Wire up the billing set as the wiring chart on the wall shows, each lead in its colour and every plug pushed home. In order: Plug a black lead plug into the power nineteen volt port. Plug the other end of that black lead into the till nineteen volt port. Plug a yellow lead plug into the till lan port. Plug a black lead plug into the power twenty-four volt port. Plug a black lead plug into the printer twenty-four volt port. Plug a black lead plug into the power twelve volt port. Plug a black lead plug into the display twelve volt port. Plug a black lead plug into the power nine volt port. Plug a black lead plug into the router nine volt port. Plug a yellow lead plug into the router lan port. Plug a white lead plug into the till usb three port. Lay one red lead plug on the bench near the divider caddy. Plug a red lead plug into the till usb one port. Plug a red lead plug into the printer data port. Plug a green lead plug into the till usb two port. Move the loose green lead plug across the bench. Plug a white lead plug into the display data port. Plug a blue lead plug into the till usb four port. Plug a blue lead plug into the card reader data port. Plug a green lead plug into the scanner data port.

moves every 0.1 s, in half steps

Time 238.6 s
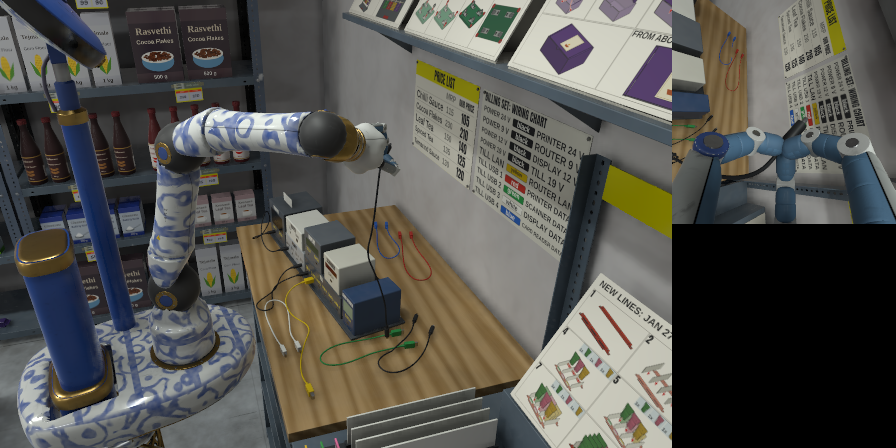C527 R524591497545544578586456475001t500492634i505503631m492507634e427581489

hold
hold
hold
hold
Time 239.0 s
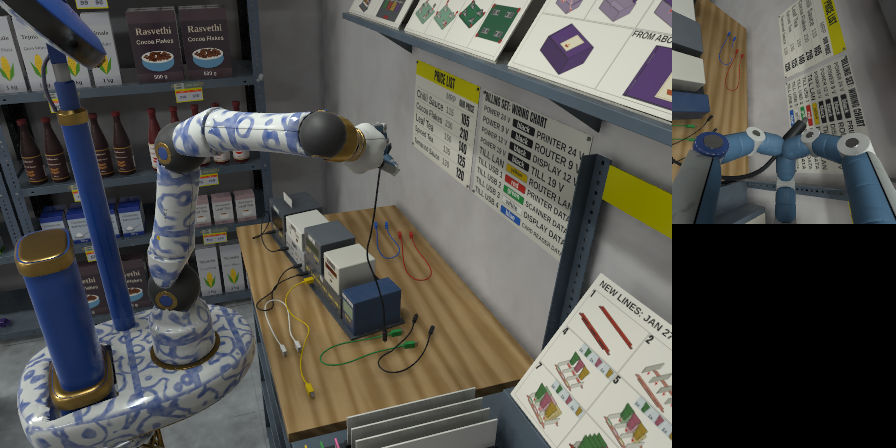C527 R524591497545544578586456475001t500492634i505503631m492507634e427581489

hold
hold
hold
hold
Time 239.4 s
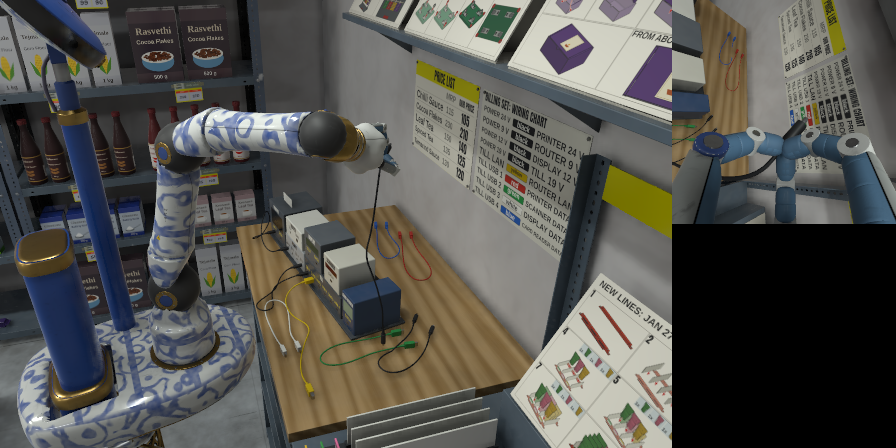C527 R524591497545544578586456475001t500492634i505503631m492507634e427581489

hold
hold
hold
hold
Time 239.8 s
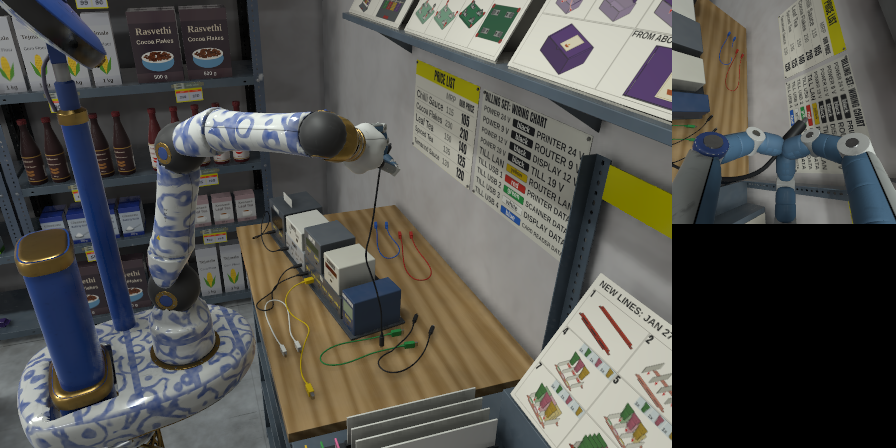C527 R524591497545544578586456475001t500492634i505503631m492507634e427581489

hold
hold
hold
hold
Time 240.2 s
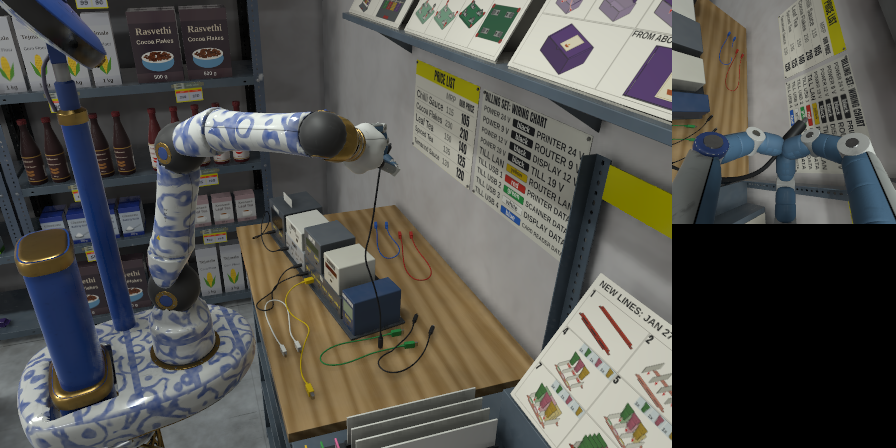C527 R524591497545544578586456475001t500492634i505503631m492507634e427581489

hold
hold
hold
hold
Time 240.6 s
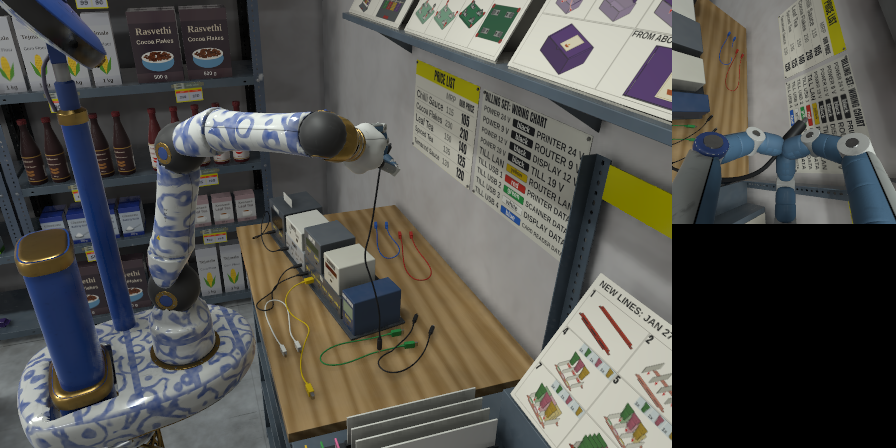C527 R524591497545544578586456475001t500492634i505503631m492507634e427581489

hold
hold
hold
hold
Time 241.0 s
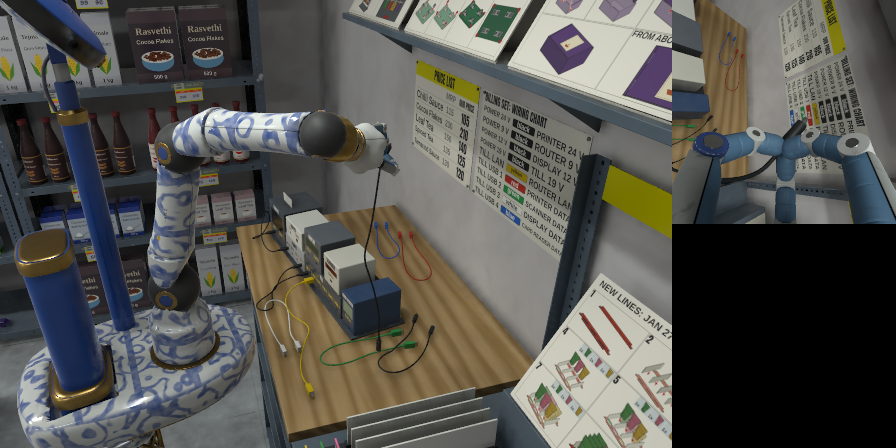C527 R524591497545544578586456475001t500492634i505503631m492507634e427581489

hold
hold
hold
hold
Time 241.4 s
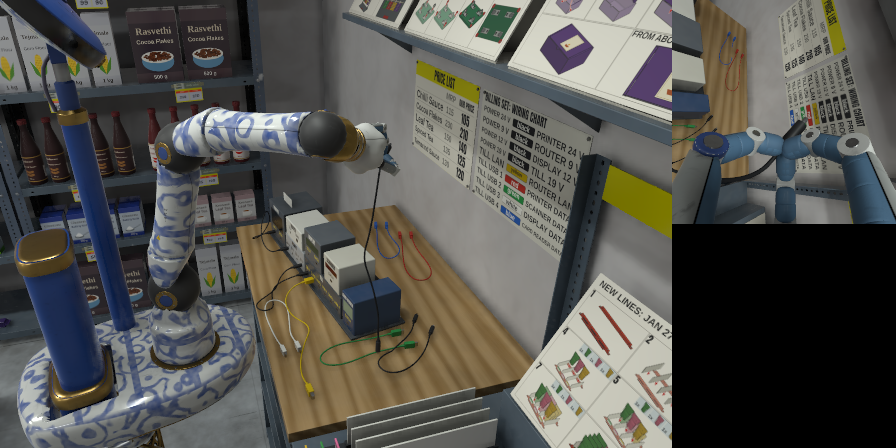C527 R524591497545544578586456475001t500492634i505503631m492507634e427581489

hold
hold
hold
hold
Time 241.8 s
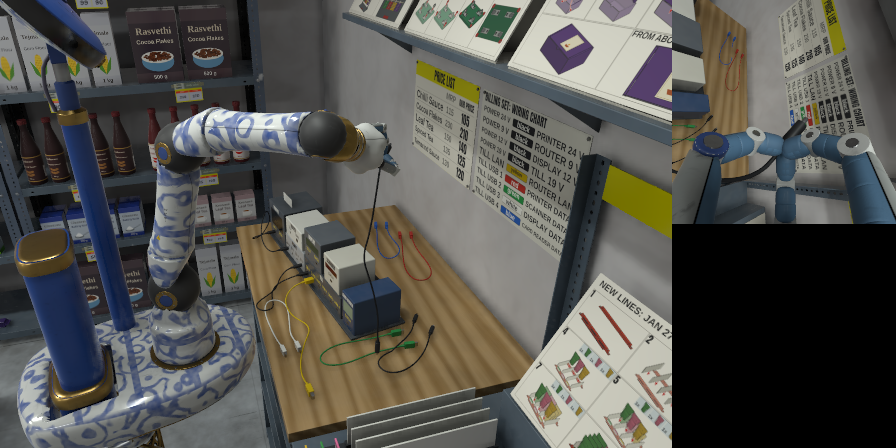C527 R524591497545544578586456475001t500492634i505503631m492507634e427581489

R502488501501506498500
R501474503502512496500
R501460503504516497500
R503450504506520496500
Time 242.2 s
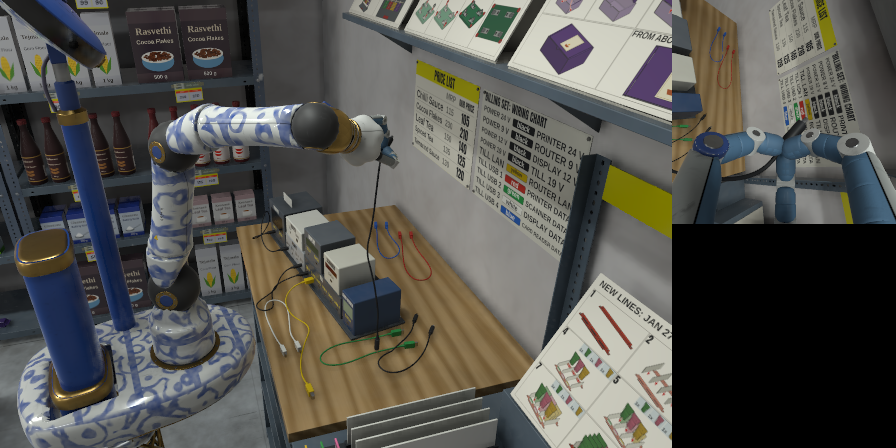C527 R524586497552542575583455468001t500492634i505503631m492507634e424581489

R505440503507524495500
R505432504507528495500t500510493i492495494m512491490
R505426504508530493500t500509493m511492490
R505428504508530493500t500510492i491494493m512491489
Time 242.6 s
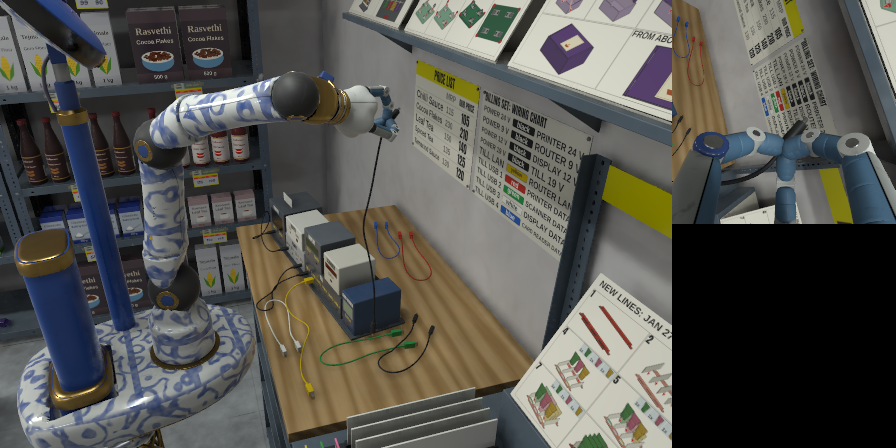C527 R526572498567536565573454450001t500492634i505503631m492507634e416580490

R505440504505526494500t500511492i490494492m513490488
R503454504503520493500t500512491i489493491m514490487
R502474501
R500492500501504498500t500509494i493495495m510492491
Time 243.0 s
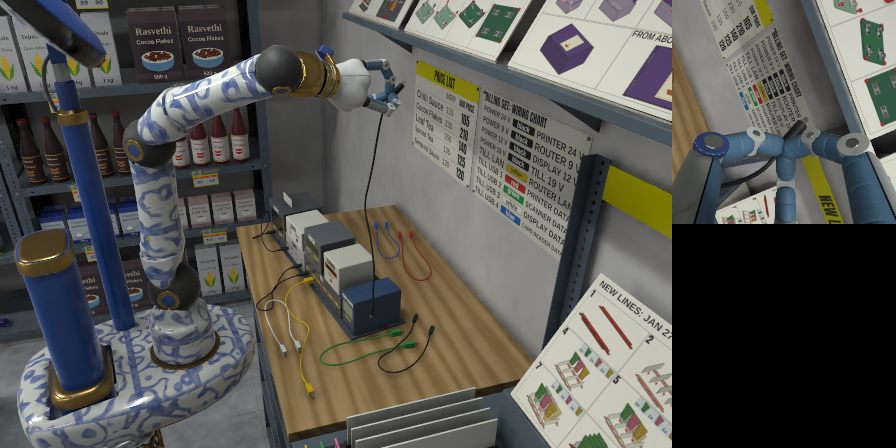C527 R527561498577531555563452439001t500492634i505503631m492507634e412580491

hold
hold
hold
hold
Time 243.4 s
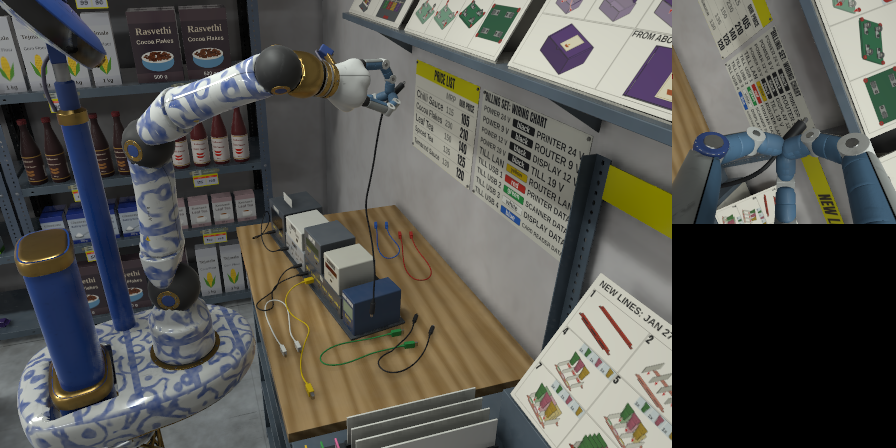C527 R527561498578531555563452438001t500492634i505503631m492507634e411580491

hold
R502500501
hold
hold
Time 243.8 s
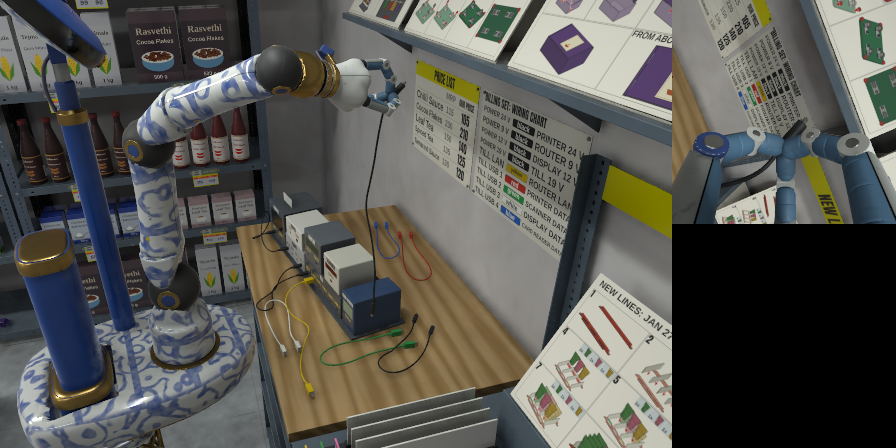C527 R528561498578531555563452438001t500492634i505503631m492507634e412580491

hold
hold
B498500500
B490502500
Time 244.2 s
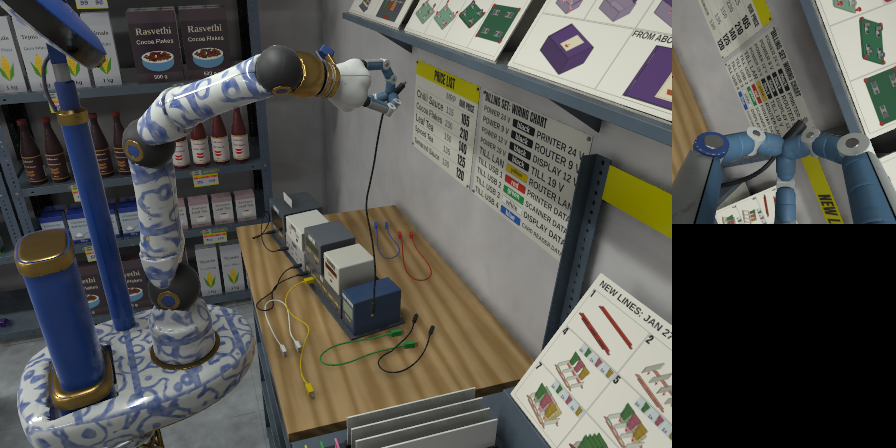C527 R527562498578531555563452438001t500492634i505503631m492507634e411580491

B479504500
R492498498 B468507500
B458509500
B449511500
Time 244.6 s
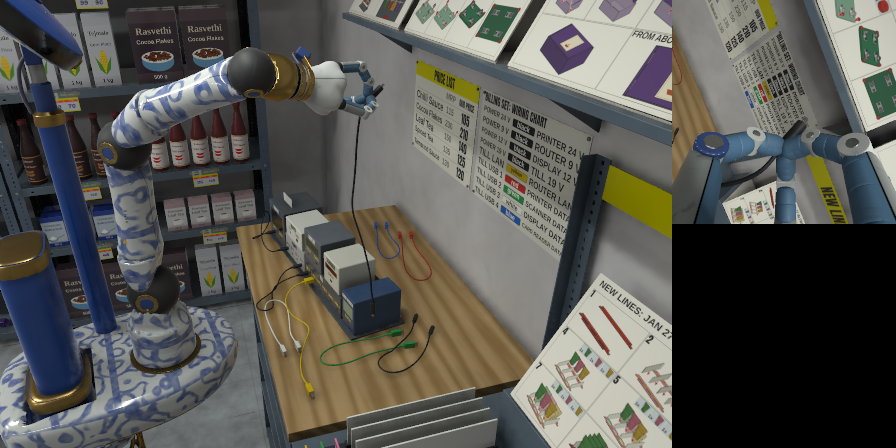C527 R514562495578531555563452438001t500492634i505503631m492507634e398580487

B444512500
B440512500
B439513501
B439513501
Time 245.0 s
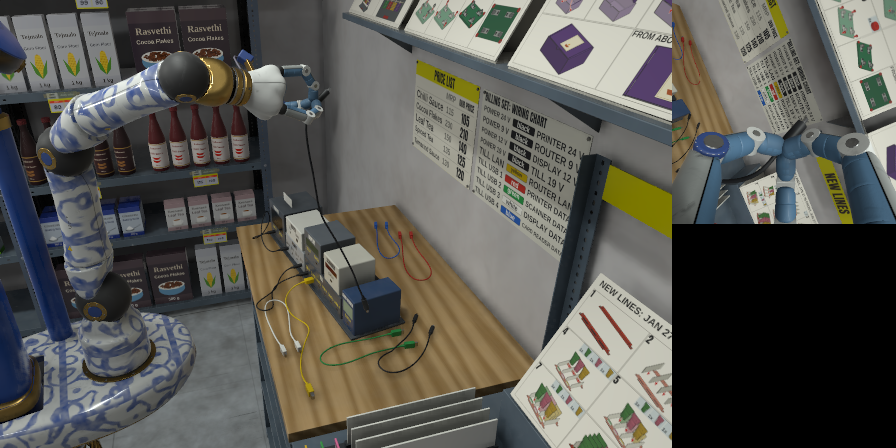C527 R492562490578531555563452438001t500492634i505503631m492507634e372580481

B444512500
B449510500
B458509500
B468507500
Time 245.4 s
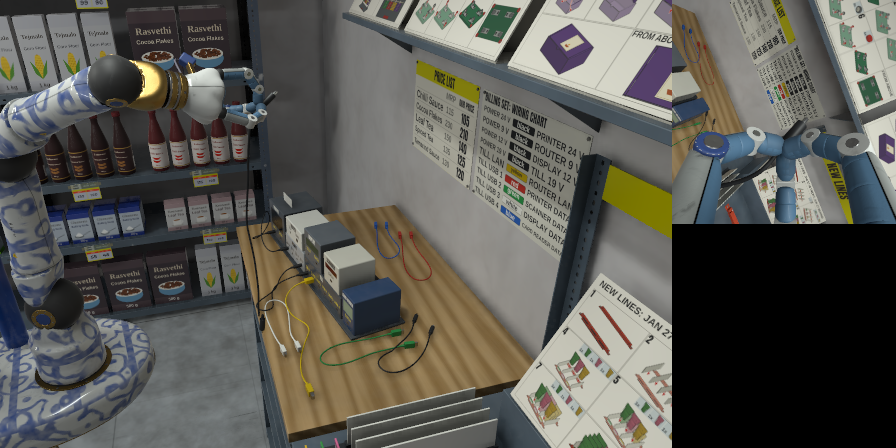C527 R466562483578531555563452438001t500492634i505503631m492507634e350580476

B479504500
B490502500
hold
hold
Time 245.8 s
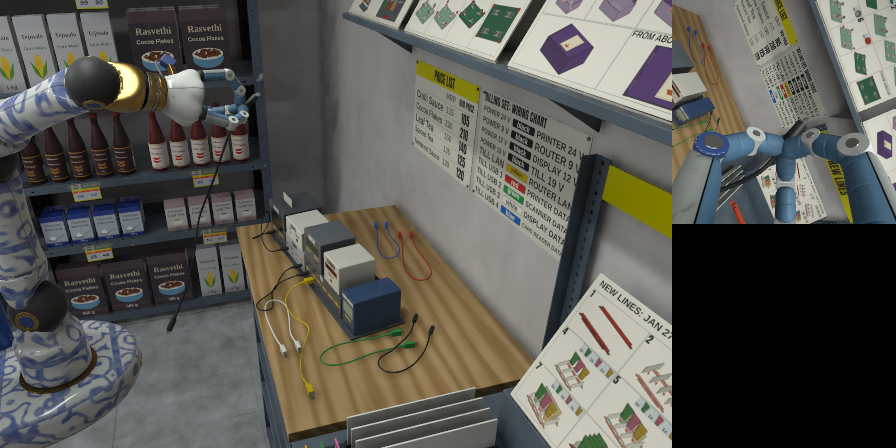C527 R460562482578531555563452438001t500492634i505503631m492507634e345580474

hold
hold
hold
R502506501e500506500
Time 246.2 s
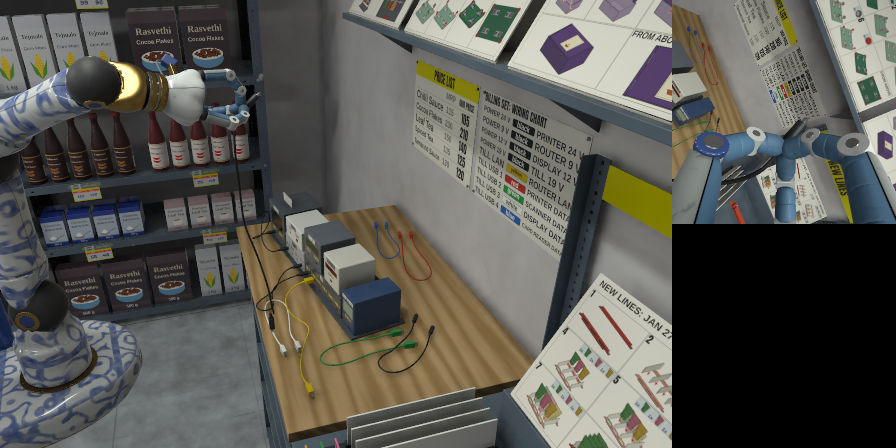C527 R460562482578531555563452438001t500492634i505503631m492507634e345580475

R500520500e500520500
R500536500e500534500
R500546500e496540500
R500548500e496540500
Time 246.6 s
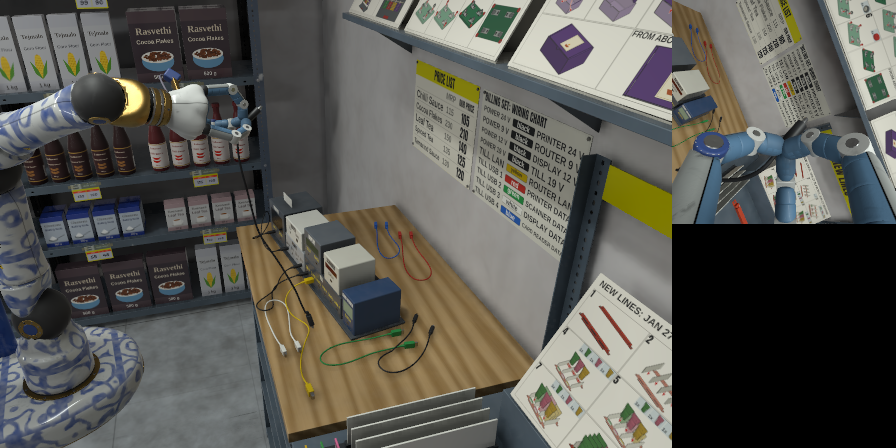C527 R461569482578531555563452438001t500492634i505503631m492507634e344586475

R498544499e497540501
R500540500e500540500
R500538500e500540500
R500536500e502540501
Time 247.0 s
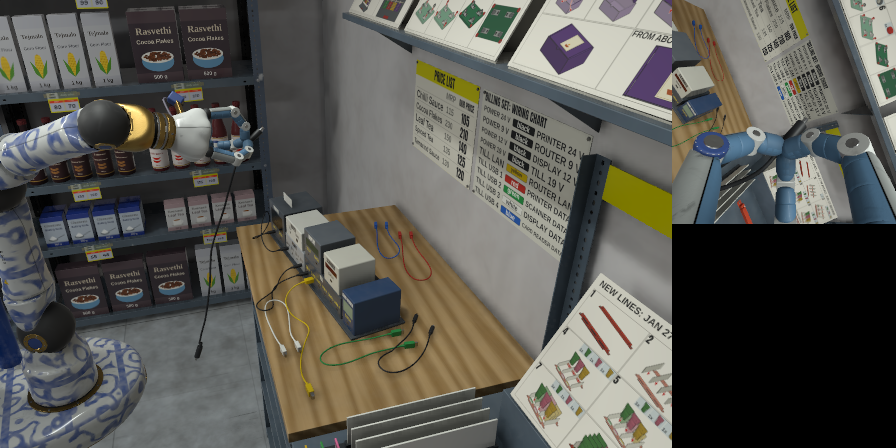C527 R461579482577531555563452438001t500492634i505503631m492507634e344595475

R500534500e503540499
R500526500e507540499
R500512500
R500502500
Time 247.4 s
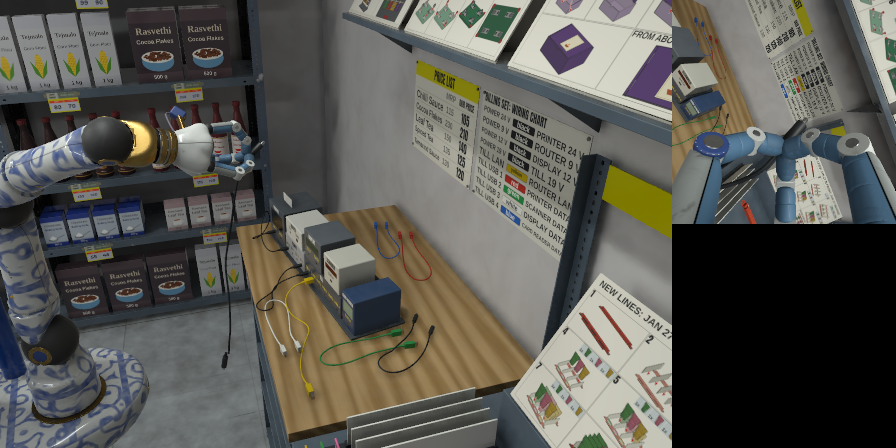C527 R461584482578531555563452438001t500492634i505503631m492507634e345602475

hold
hold
hold
hold
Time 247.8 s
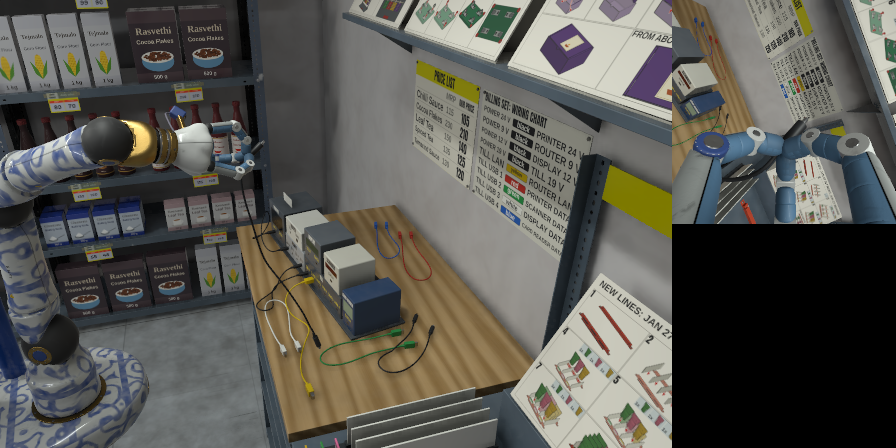C527 R461584482578531555563452438001t500492634i505503631m492507634e345602475

hold
hold
hold
hold
